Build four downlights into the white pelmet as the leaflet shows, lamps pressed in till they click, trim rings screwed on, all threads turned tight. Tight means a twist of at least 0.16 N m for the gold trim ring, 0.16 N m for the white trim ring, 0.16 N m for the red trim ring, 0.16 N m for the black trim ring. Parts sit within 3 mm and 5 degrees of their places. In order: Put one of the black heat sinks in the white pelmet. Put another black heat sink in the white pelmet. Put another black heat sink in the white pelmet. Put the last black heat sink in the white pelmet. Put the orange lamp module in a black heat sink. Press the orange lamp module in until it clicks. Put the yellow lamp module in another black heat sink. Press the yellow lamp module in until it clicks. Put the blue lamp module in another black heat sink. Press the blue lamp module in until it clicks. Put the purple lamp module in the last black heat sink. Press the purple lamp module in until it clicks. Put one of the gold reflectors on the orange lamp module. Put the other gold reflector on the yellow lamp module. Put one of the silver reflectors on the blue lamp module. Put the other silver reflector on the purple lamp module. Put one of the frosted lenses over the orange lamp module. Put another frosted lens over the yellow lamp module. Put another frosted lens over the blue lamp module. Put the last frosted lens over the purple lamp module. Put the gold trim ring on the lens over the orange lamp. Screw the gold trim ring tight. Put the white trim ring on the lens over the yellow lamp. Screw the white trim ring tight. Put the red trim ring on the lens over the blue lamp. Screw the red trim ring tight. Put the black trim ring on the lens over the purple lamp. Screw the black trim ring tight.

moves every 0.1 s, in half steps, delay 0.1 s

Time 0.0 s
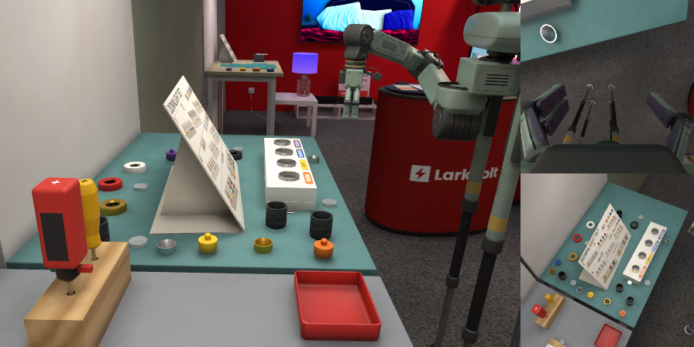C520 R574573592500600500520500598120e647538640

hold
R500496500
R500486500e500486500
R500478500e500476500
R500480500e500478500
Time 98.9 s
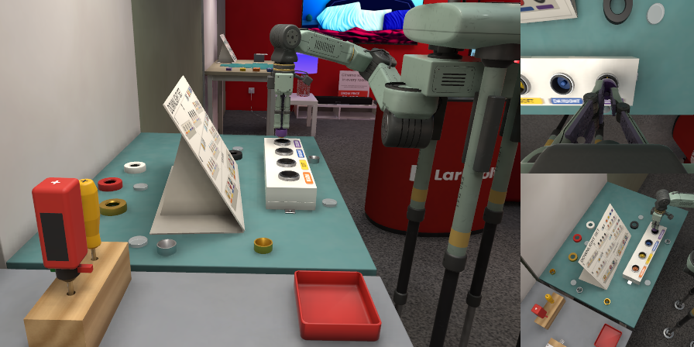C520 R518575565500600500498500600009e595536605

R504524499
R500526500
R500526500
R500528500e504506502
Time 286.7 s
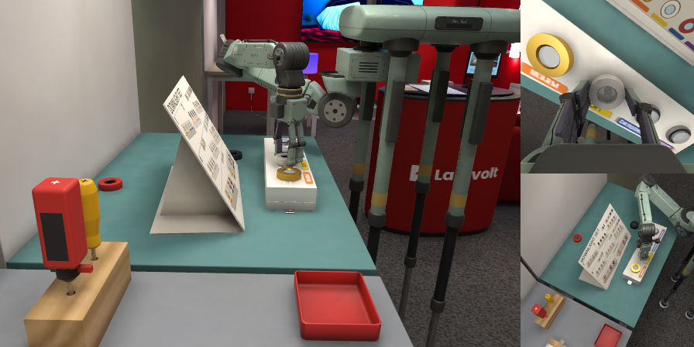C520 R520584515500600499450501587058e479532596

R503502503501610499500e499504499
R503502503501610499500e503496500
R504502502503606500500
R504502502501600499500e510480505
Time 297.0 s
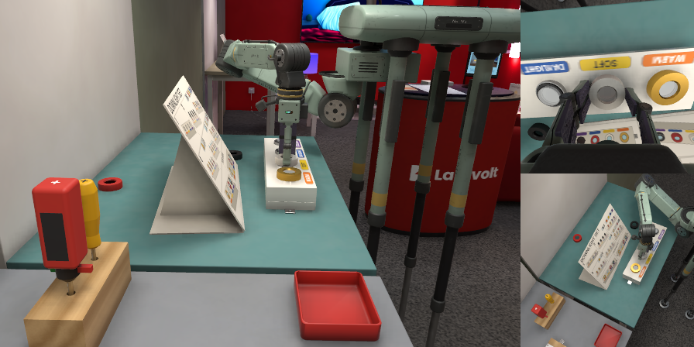C520 R520585515500600500484500401058e479532595

R501500499500612500500e499500499
R501500499500612500500e499500499
R501500499500610500500e500500500
R500500500500610500500e500502500
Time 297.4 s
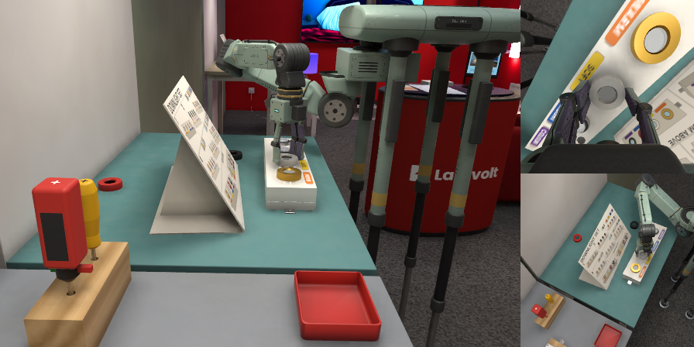C520 R520585515500600500418500443058e479532595

R500500500500612500500e500500500
R501500499500612500500e499500499
R501500499500612500500e500500500
R501500499500614500500e500500500
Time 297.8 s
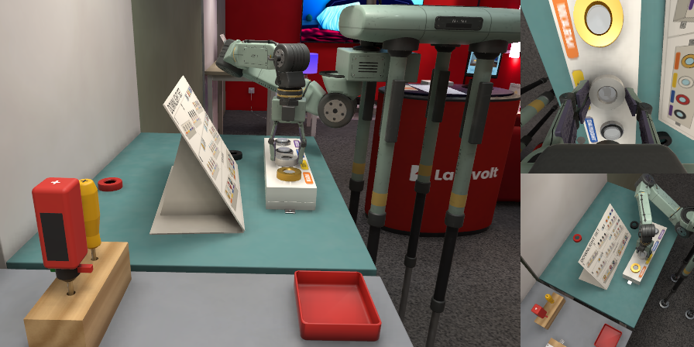C520 R520585515500600500402500519058e479532595

R501500499500612500500e500500500
R501500499500610500500e499500499
R501500499500610500500e500498500
R501500499500612500500e499500501
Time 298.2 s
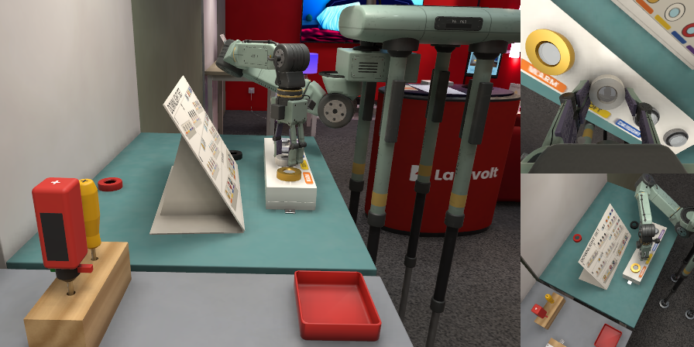C520 R520585515500600500446500584058e479532595

R501500499500612500500e499500499
R501500499500610500500e503492503
R501500499500610500500e501496501
R501500499500604500500
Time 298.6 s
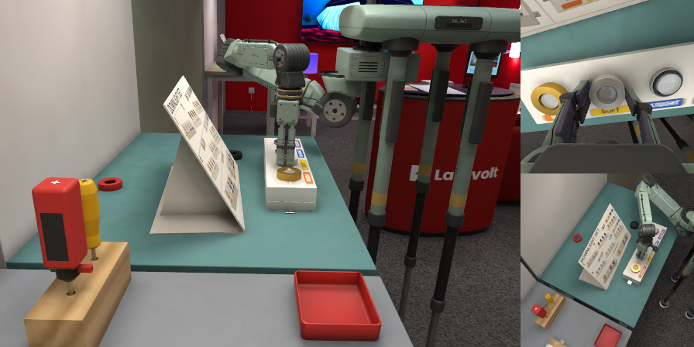C520 R520585515500600500522500598058e479531596

R501500499500570500500e508484503
hold
hold
R501500499499500499500
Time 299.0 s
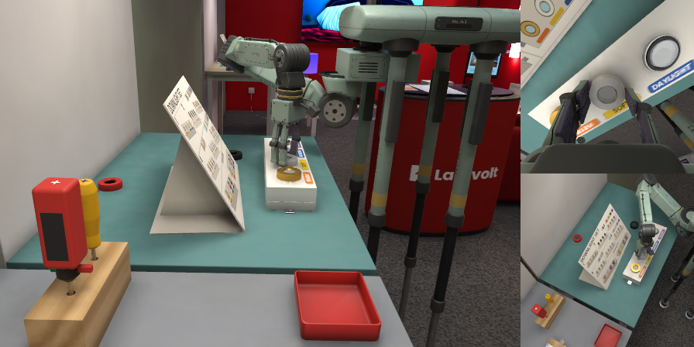C520 R520585515500600500559500581058e481529596

hold
R500500500500500500500
hold
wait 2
R501500499500494500510
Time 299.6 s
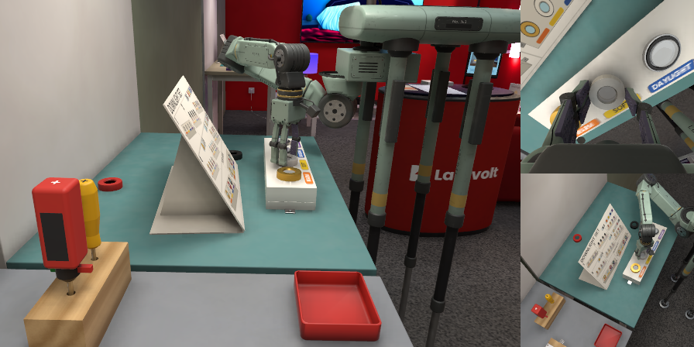C520 R520585515500600500559500581058e481529596

R501500499500482500509
R501500499500448500500
R500500500500414500500
R500500500500398500500
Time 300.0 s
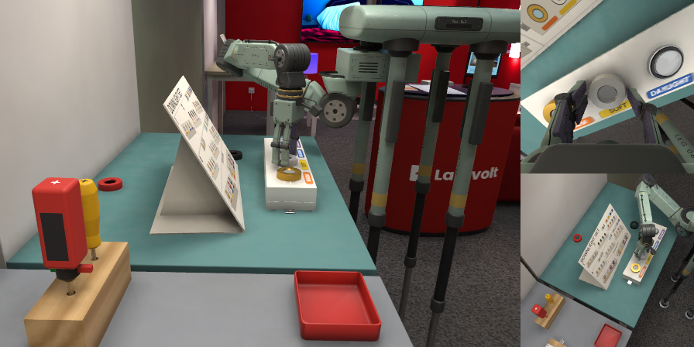C520 R520585515500600500537500593067e479532595

R500500500500396500500
R501500499500392500500e489528485
R500502500500394500500e499506496
R500500500501394501500e500496500
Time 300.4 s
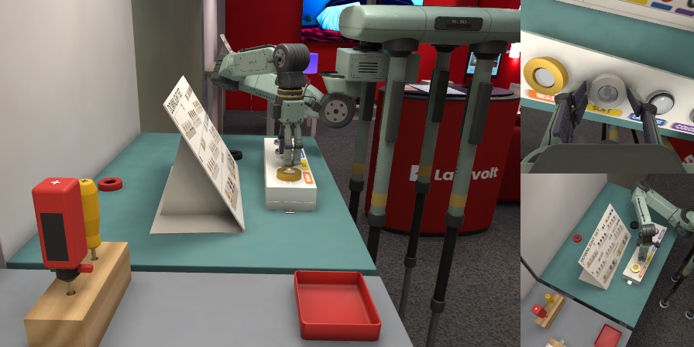C520 R520585515500600499463501593067e475543591

R500500500500394500500e501496499
R500500500500394500500e499502499
R500500500500394500500e500498503
R500500500500392500500e499504499
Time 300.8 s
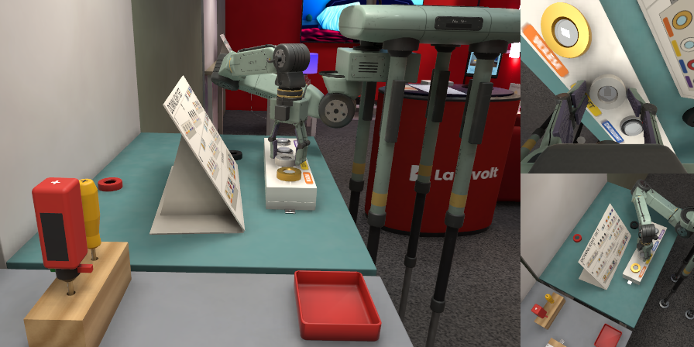C520 R520585515500600500409500542067e475542591

R500500500500394500500e500498500
R500500500500394500500e501496501
R500500500499392501500e500500500
R500500500499394501500e501498501
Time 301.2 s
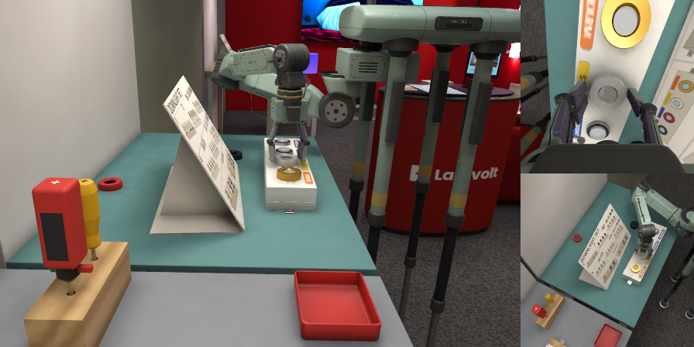C520 R520585515500600500405500468067e475542591

R500500500500394500500e500500497
R500500500500394500500e500500500
R500500500500392500500e501496501
R500500500500394500500e499502501
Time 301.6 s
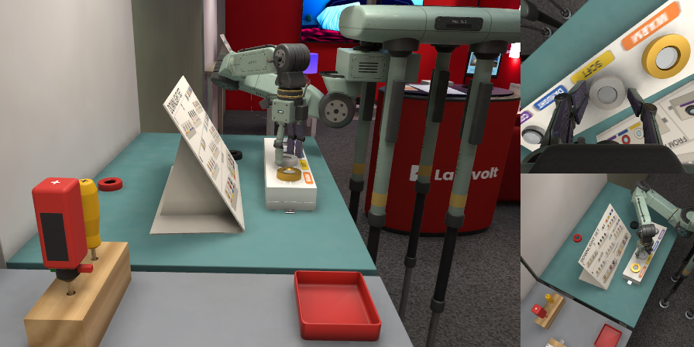C520 R520585515500600500455500411067e475542591

R500500500500396500500e501498501
R499500499500394500500e499502499
R500500500500400500486e500498500
R500500500500424500500e499502499
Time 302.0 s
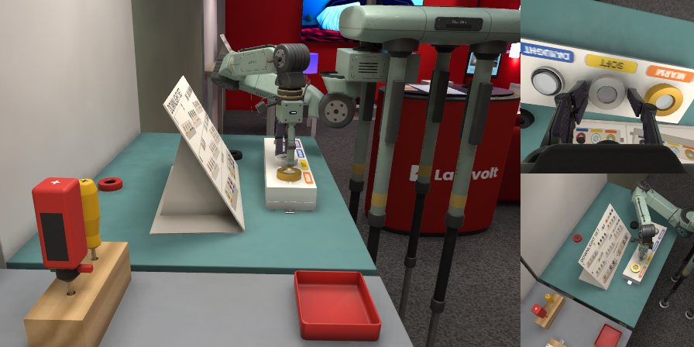C520 R520585515500600500527500404067e475542591

R500500500500452500500
R500500500500480500500
hold
hold
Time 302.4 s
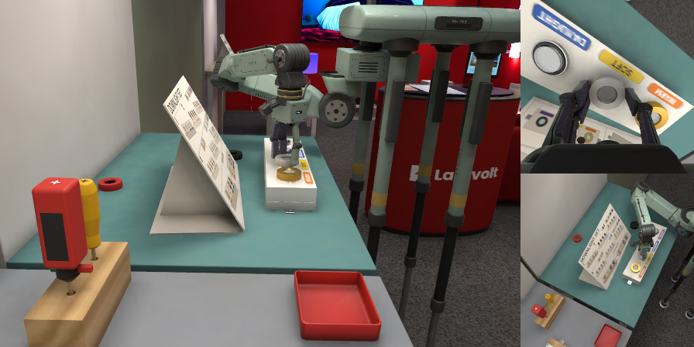C520 R520585515500600500555500416059e475543590

R501500499500500500492
hold
hold
R500500500500544500500e509474513
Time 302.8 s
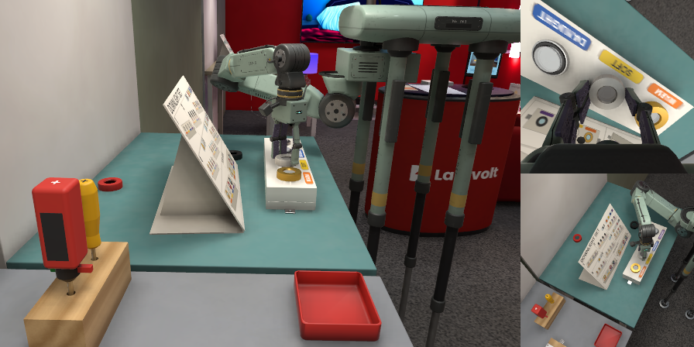C520 R520585515500600500555500416058e475543590

R500500500500588500500
R501500499500610500500e524438526
R501500499500610500500
R501500499500610500500e512472510
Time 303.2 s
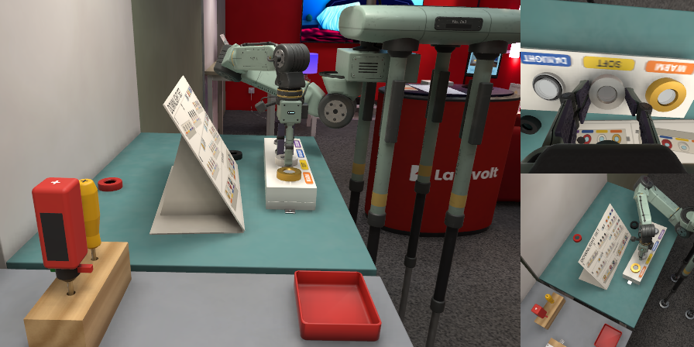C520 R520585515500600500499500400058e478536594

R501500499500612500500e497504500
R501500499500610500500e499502499
R501500499500610500500e500498503
R501500499500610500500e496506498
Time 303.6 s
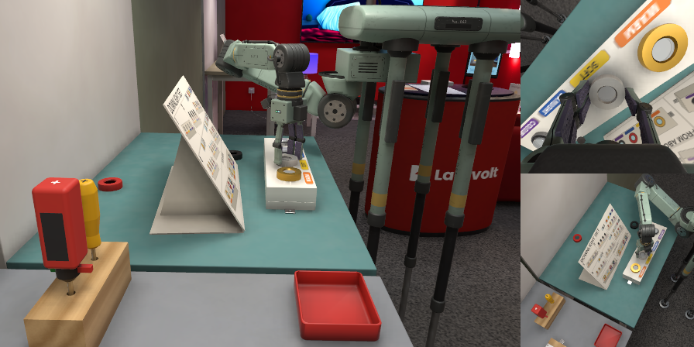C520 R520585515500600500428500431058e479532595

R501500499500610500500e499502499
R501500499500612500500e500500500
R501500499500610500500e497506497
R501500499500610500500e499500499
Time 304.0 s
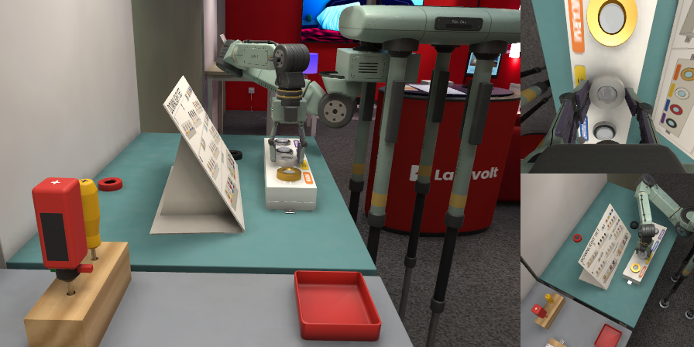C520 R520585515500600500400500503058e479532595

R501500499500608500500e500498500
R501500499500610500500e500498500
R501500499500612500500e500500497
R501500499500610500500e499502499
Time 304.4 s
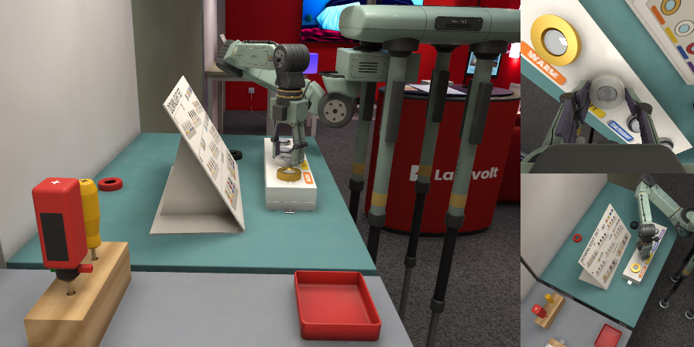C520 R520585515500600500431500572058e479532595

R501500499500610500500e499502499
R501500499500610500500e499502499
R501500499500612500500e499502499
R501500499500610500500
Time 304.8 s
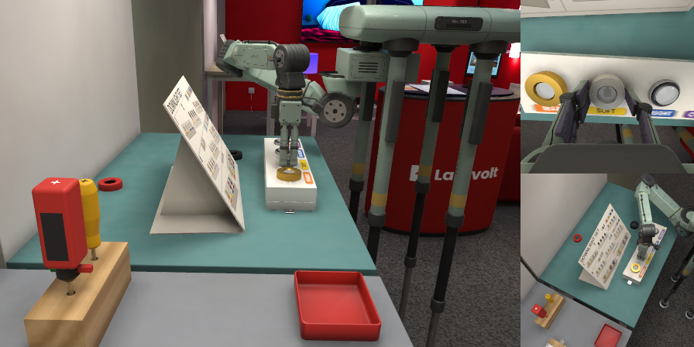C520 R520585515500600500503500600058e479532595

R501500499500602500500
R501500499500568500500
hold
hold
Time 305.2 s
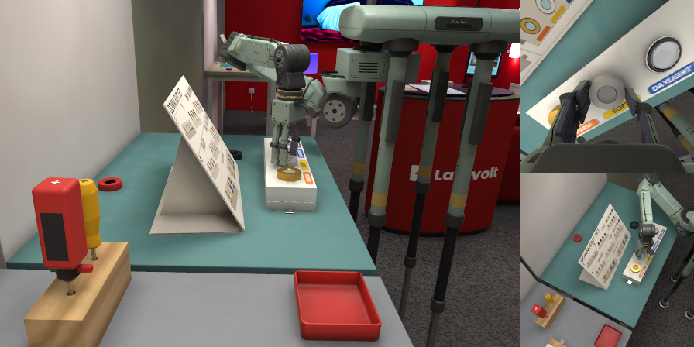C520 R520585515500600500558500581058e482526597

R501500499500500500500
hold
hold
R501500499500494500510
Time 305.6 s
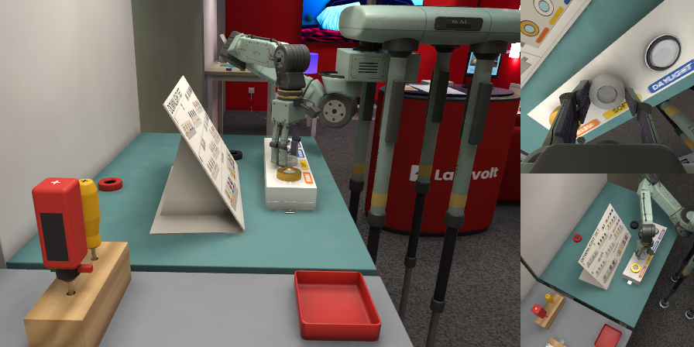C520 R520585515500600500559500581058e482526597

R501500499500482500509
R501500499500446500500
R500500500500412500500
R499500501500394500500
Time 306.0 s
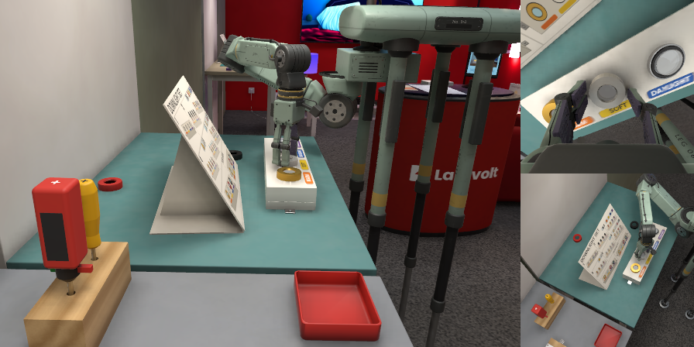C520 R520585515500600500536500593067e481529596

R500500500500394500500
R500502500500394500500e481550479
R500502500501394501500e492520488
R499500499501392501500e499498499
